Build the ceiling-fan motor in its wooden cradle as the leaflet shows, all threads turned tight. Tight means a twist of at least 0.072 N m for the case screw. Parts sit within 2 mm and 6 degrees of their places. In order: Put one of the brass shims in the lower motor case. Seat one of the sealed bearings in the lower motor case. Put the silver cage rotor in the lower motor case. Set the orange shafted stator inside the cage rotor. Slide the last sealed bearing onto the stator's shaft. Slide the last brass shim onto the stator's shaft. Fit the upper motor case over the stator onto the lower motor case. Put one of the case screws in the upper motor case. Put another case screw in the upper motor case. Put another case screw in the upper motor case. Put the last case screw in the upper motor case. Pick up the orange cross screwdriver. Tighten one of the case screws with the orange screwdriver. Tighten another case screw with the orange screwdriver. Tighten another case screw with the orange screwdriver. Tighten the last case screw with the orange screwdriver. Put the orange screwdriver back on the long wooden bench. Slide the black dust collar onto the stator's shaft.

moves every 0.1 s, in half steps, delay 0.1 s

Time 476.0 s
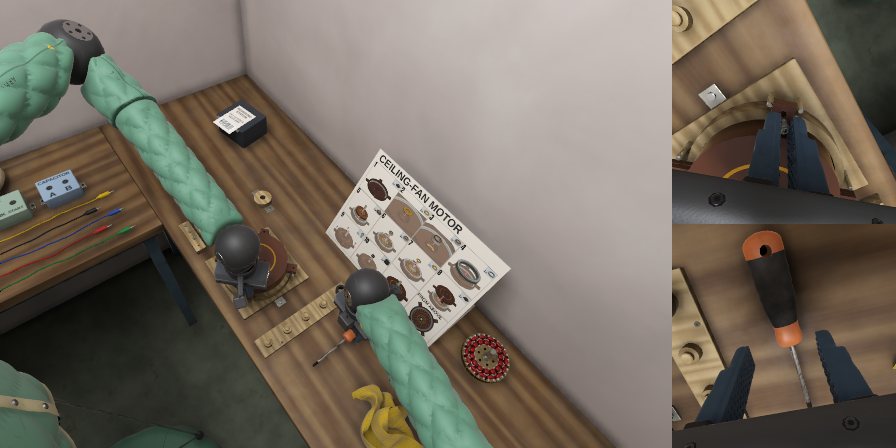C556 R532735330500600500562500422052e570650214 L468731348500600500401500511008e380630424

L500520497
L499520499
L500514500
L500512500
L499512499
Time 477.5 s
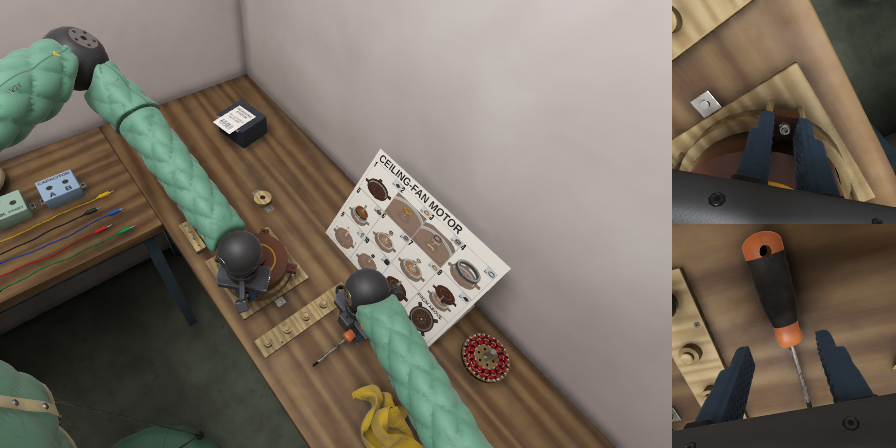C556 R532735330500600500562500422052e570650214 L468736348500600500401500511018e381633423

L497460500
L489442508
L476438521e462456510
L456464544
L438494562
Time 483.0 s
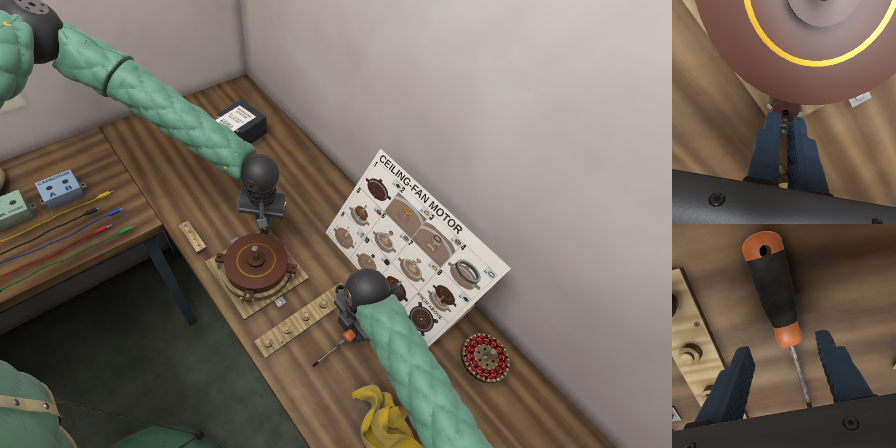C556 R532735330500600500562500422052e570650214 L473732396501600504400501510008e364621426

L499514496
L499514499
L499512499
L500508497
hold
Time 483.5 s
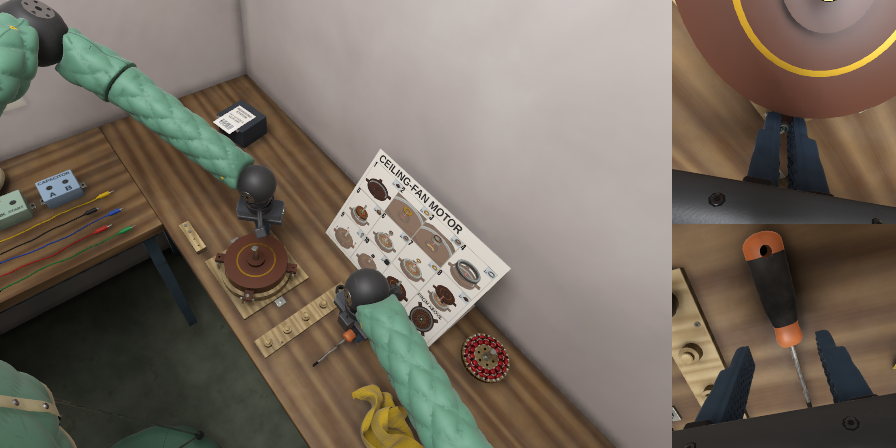C556 R532735330500600500562500422052e570650214 L473736396502600508400502510008e366623425

hold
L500500497
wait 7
L500500497500500500510
L500500497500500500509
hold
hold
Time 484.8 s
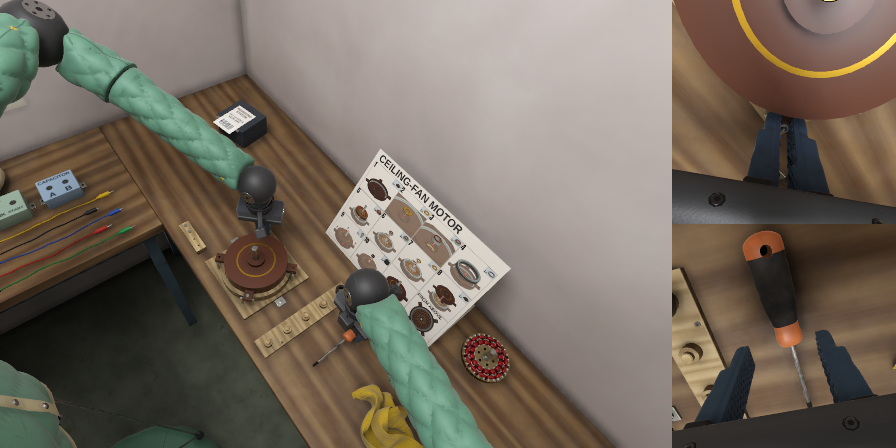C556 R532735330500600500562500422052e570650214 L473736396502600508400501510017e366623425

L499494499
L499476499
L496456499501498499500
L483444497500488500500
L466444497499472499500
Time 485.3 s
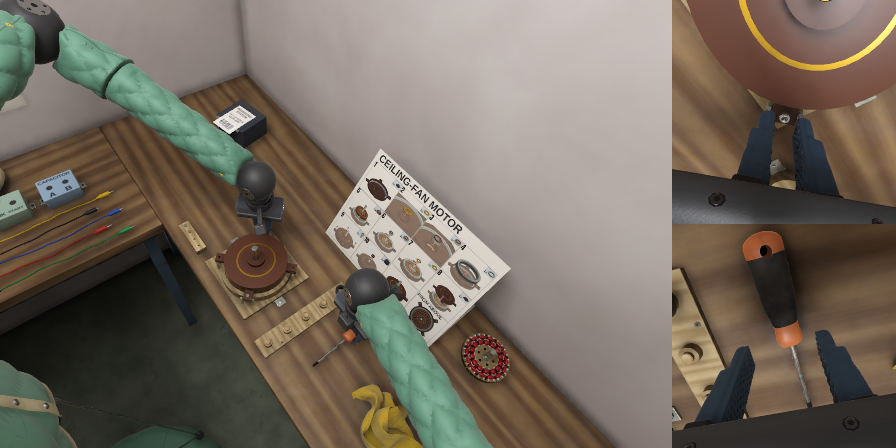C556 R532735330500600500562500422052e570650214 L472729396503600508400502508017e361619426

L438470497497444497500
L409500497496422499500e422500490
L394514498494410500500e407502486
L394516498494408497500e404502480
L393520497494406497500e402500476
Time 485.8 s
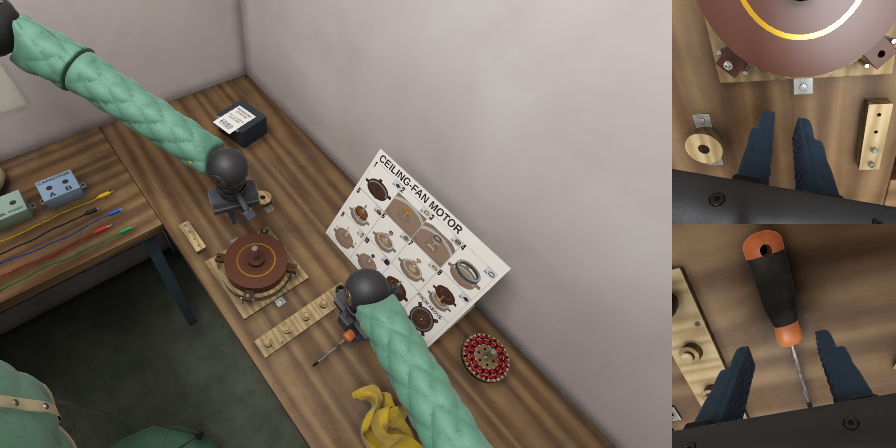C556 R532735330500600500562500422052e570650214 L448726396500600505420503440017e338619422

L394518496496406499500e405494473
L394520496496408499500
L407526497496418499500
L438544497496444499500
L469556497499470499500
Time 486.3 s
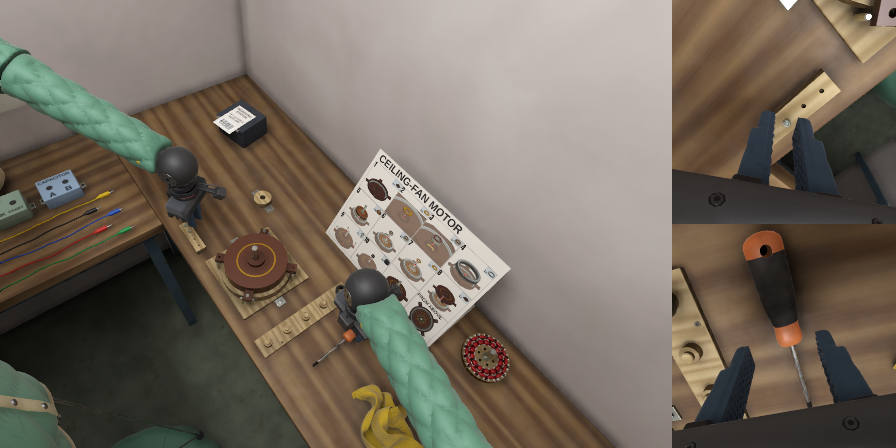C556 R532735330500600500562500422052e570650214 L424732396500600500481500402017e315618415

L487556499
L497544497
L500522497500500500500
L500506497
hold
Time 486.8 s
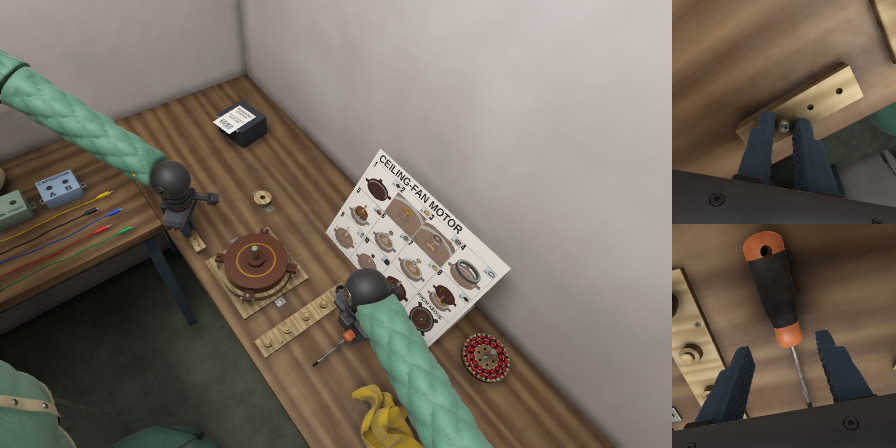C556 R532735330500600500562500422052e570650214 L422743396500600500489500401017e317621415

hold
L500500497500500500483
hold
hold
hold
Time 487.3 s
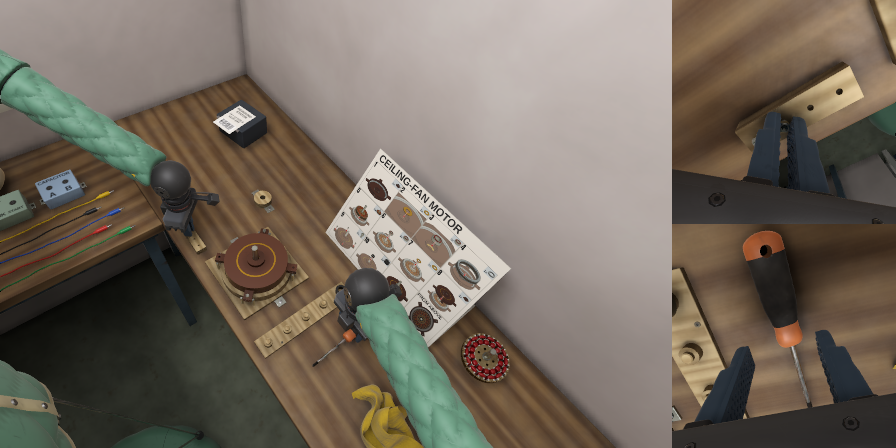C556 R532735330500600500562500422052e570650214 L422743396500600499489499401008e317621415

L499494499
L499476499
L504454496
L518432490
L537424483e514484509
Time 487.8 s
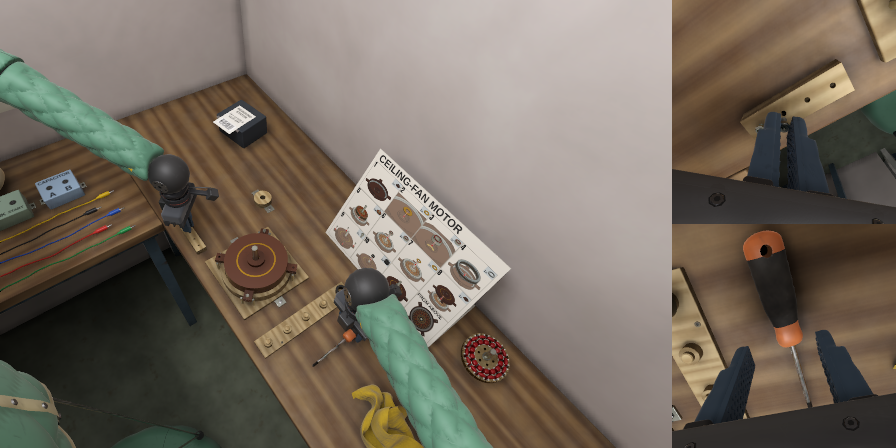C556 R532735330500600500562500422052e570650214 L424731395500600500489500401008e315618414

L564436476e549494521
L584458468
L593468463
L595470465
L592470465
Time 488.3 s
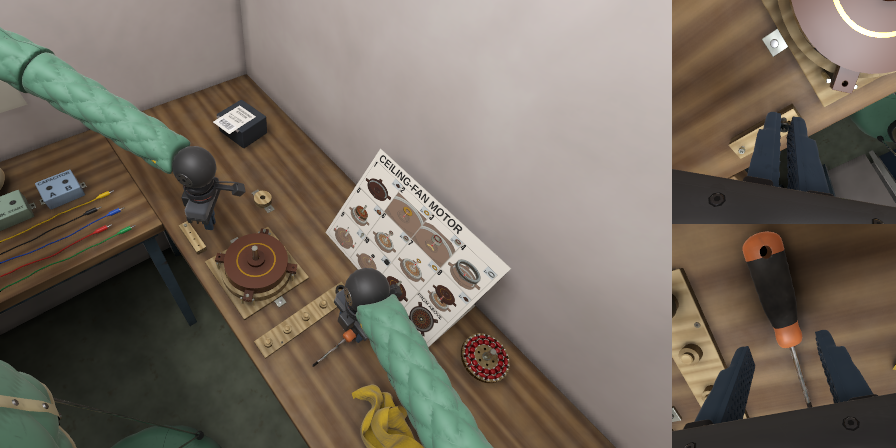C556 R532735330500600500562500422052e570650214 L448720387500600499489499401008e333619421

L593470463e607506523
L591474463
L593474463
L593484463
L589498465
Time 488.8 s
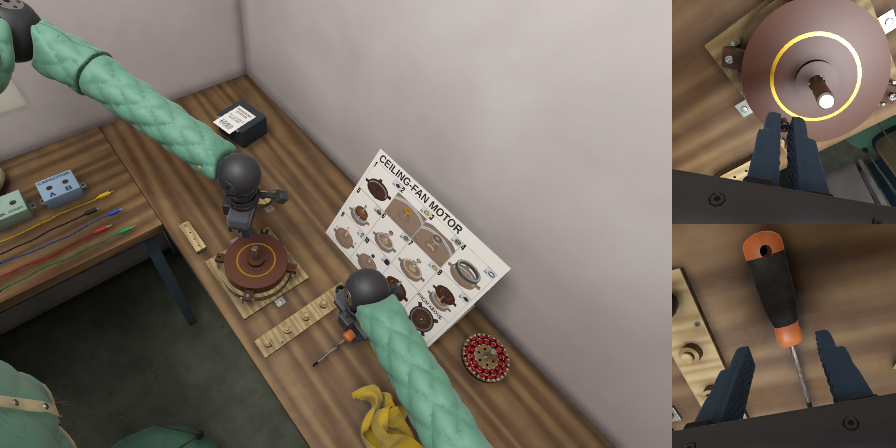C556 R532735330500600500562500422052e570650214 L471714379500600499489499401008e360622425

L589516465e612518499
L588530466501500499500
L581548468
L565560472
L537558483
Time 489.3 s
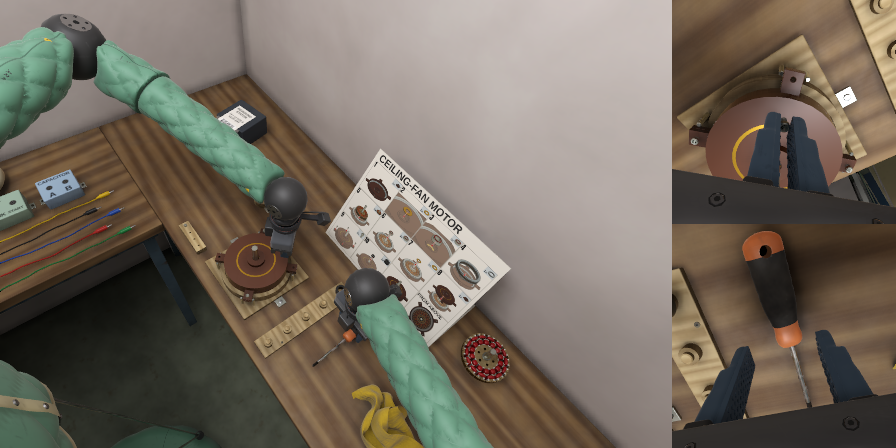C556 R533735330500600500562500422052e570650214 L493724370499600500490500401008e386629423

L513548493500500500500
L500526497
L499508499
hold
hold
hold
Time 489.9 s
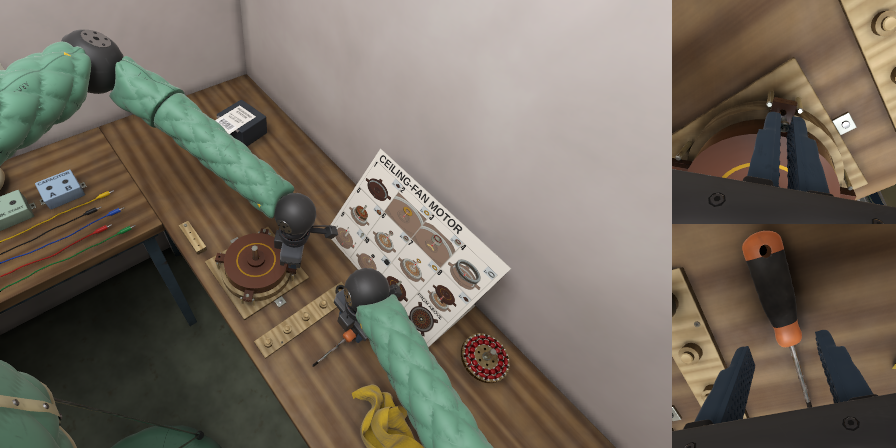C556 R533735330500600500562500422052e570650214 L495731370499600500489500401008e389633422

hold
L497500500
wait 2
L497502497
L499510499
L499520499501500499500
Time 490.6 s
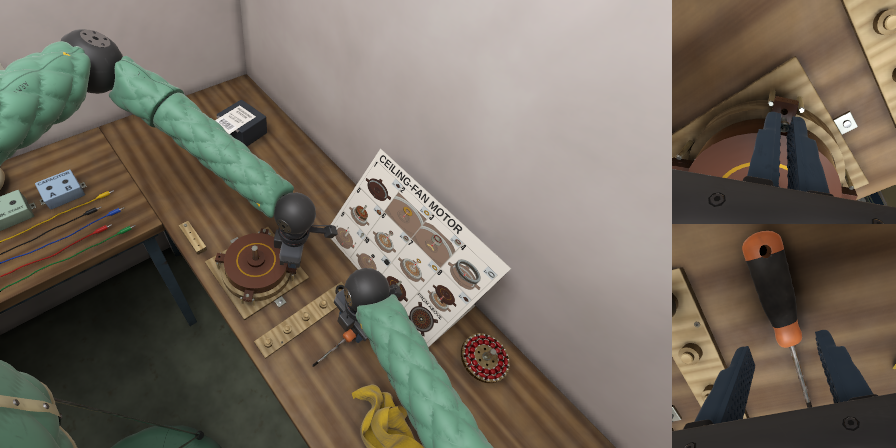C556 R532735330500600500562500422052e570650214 L494731370499600500489500401008e389633422

L500520497
L500514497
L500512500
L499516499
L499518499
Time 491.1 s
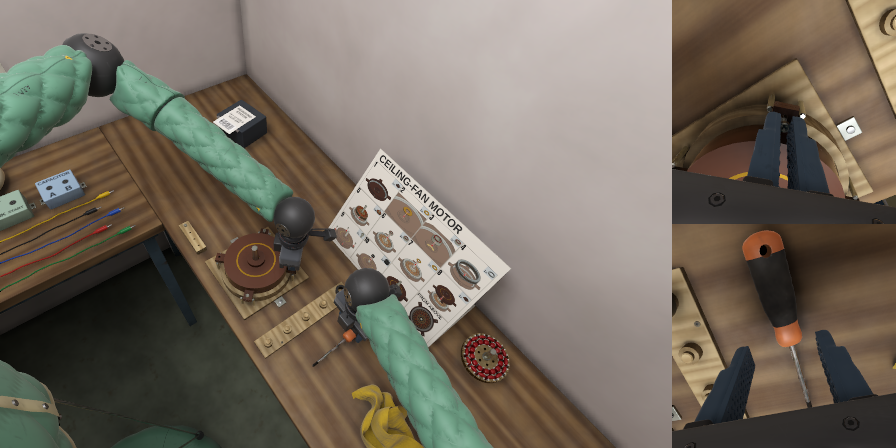C556 R532735330500600500562500422052e570650214 L495734370500600500489500401008e389635422

hold
hold
hold
L493506499e508496500
L496498499
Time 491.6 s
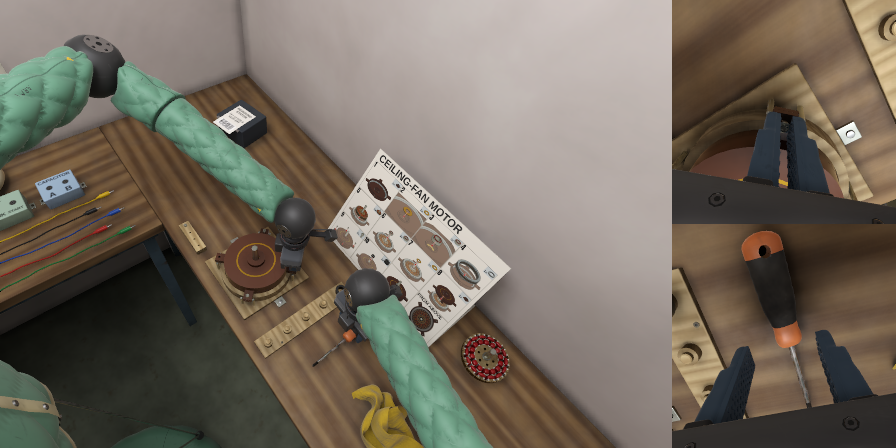C556 R533735330500600500562500422052e570650214 L495734370501600500489500401008e390634422

L499496499
L501496499
hold
hold
L500500497
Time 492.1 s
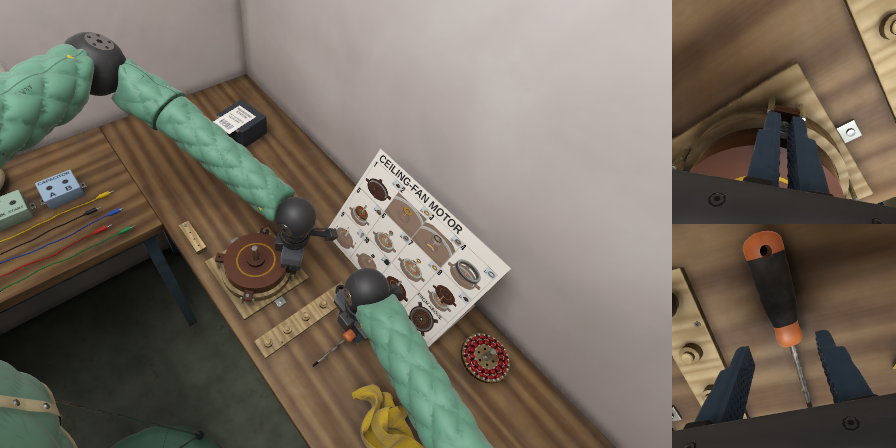C556 R532735330500600500562500422052e570650214 L495734370500600500490500401008e390634422

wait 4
L500502497
L501504499
L500506497
L497504497
L496504499
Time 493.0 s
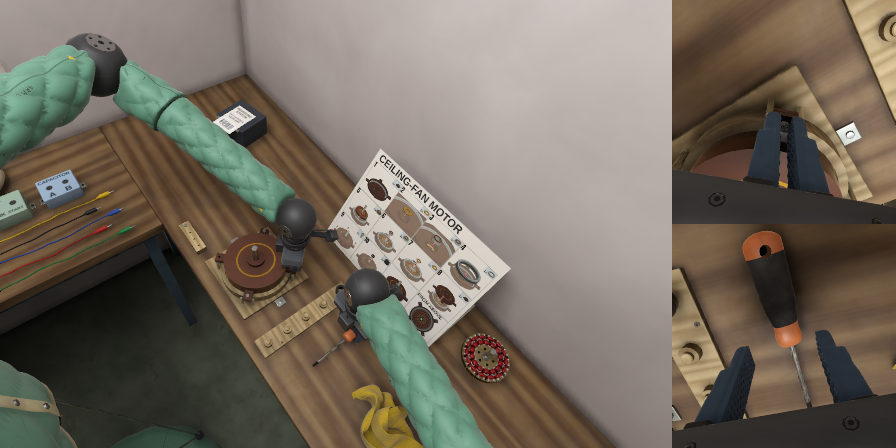C556 R532735330500600500562500422052e570650214 L495735370500600500489500401008e390634422

L494502500
L493502499
L493504499
hold
L494504500
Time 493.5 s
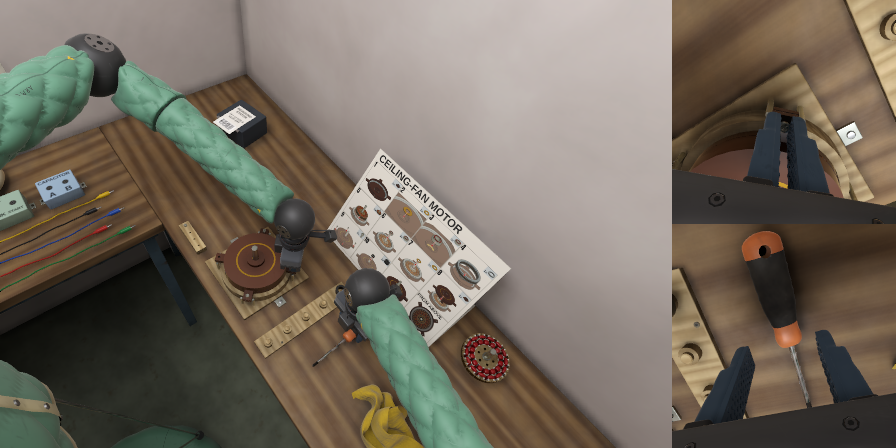C556 R533735330500600500562500422052e570650214 L495735370501600500489500401008e390635422

L494504500
L494506500
hold
L500498500501500499500
hold
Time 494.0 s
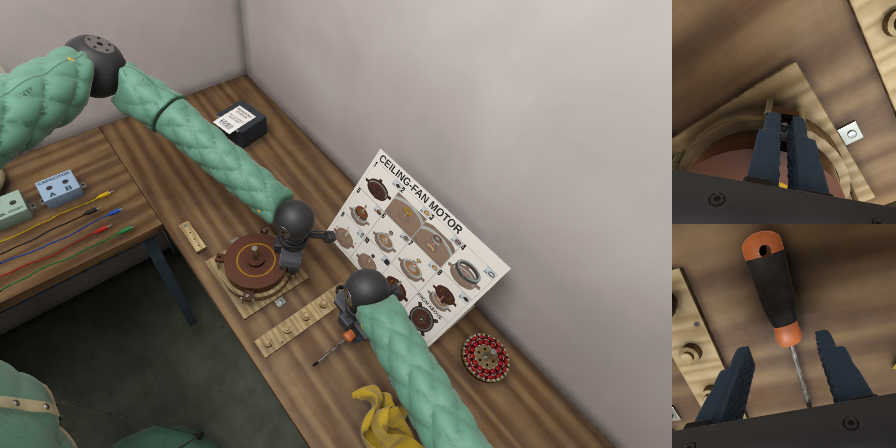C556 R532735330500600500562500422052e570650214 L495736370500600500489500401008e389635422

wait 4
L499500499
hold
hold
hold
L499500499500500500510
L499500499500500500509
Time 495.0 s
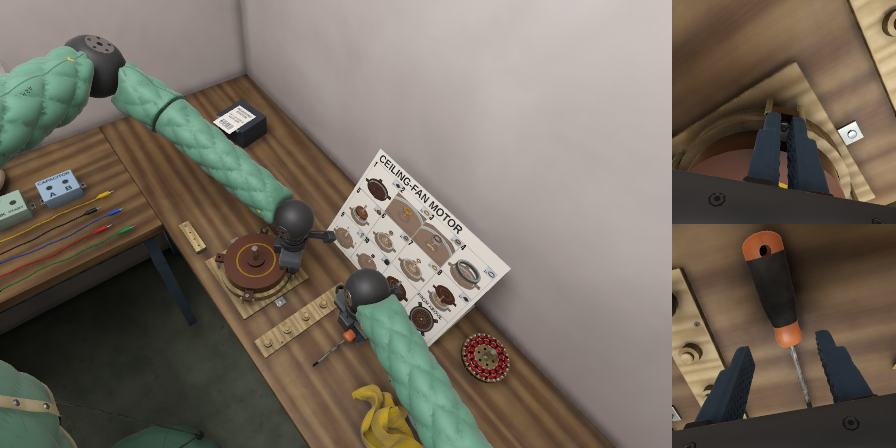C556 R532735330500600500562500422052e570650214 L495736370500600500489500401008e389635422

hold
hold
hold
L499484499
L499460499501500501500
L490436504
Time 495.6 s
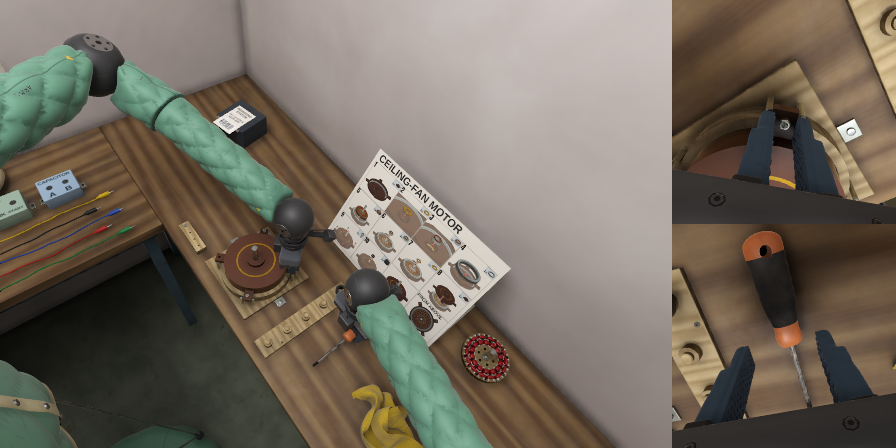C556 R532735330500600500562500422052e570650214 L494732370500600500489500401017e389633422

L475422508
L448426518
L424446528e419460513
L409464537
L407478537
